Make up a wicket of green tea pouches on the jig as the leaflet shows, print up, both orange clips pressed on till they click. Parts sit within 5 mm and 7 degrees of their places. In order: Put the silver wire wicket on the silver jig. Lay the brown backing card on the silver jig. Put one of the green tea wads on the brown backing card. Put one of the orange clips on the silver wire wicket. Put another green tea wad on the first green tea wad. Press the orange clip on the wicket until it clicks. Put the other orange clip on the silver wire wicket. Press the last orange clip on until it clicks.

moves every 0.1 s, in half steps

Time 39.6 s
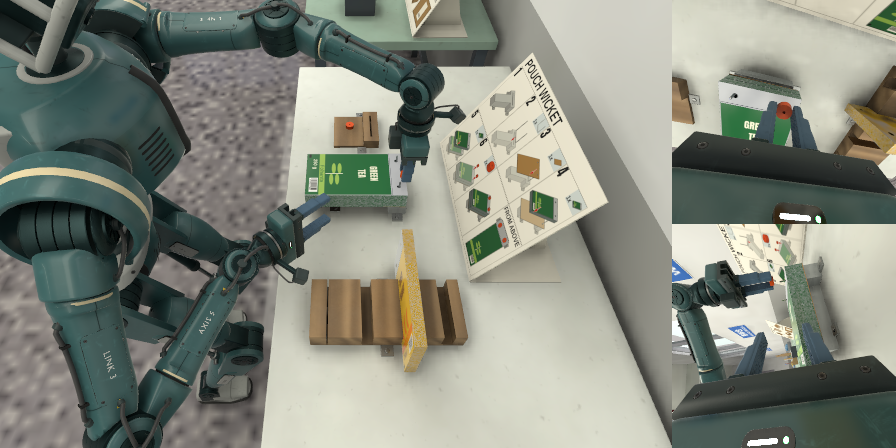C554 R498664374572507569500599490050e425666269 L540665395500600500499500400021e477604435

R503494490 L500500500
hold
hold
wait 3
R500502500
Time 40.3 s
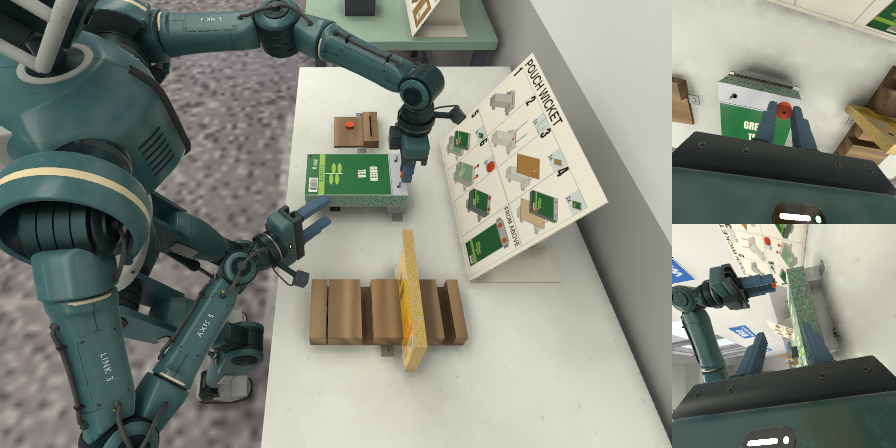C554 R499663373572507569500599490050e424665268 L540665395500600500499500400021e477604435

hold
hold
hold
L496502499
L493504500e501490506
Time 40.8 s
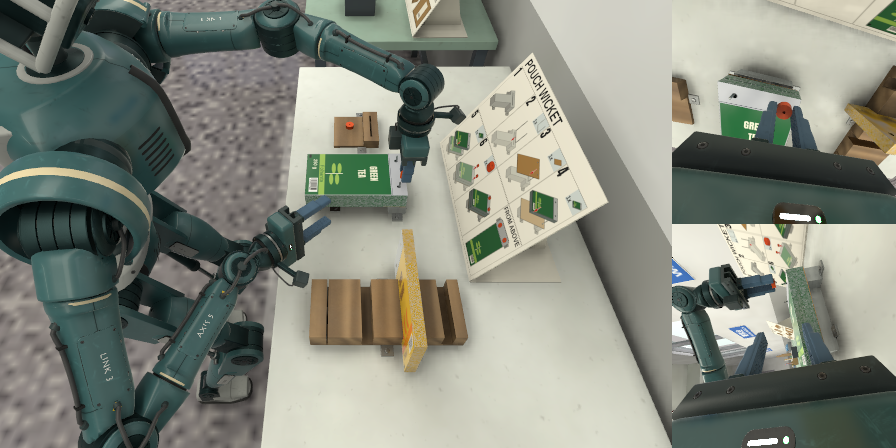C554 R499664373572507569500599490050e424665268 L539665395500600500499500400021e477604436

L490506500e500490510
L490508500e500500513
L493510500e501506508
L496510499e500502503
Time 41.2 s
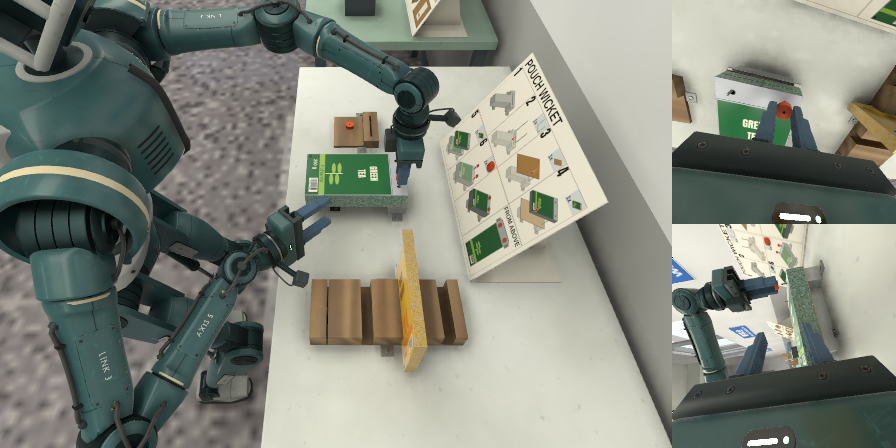C554 R499663373572507569500599490050e424664268 L537667395500600500499500400021e477603438

R501502498 L500512500
L502512501
L500518500
L500524500
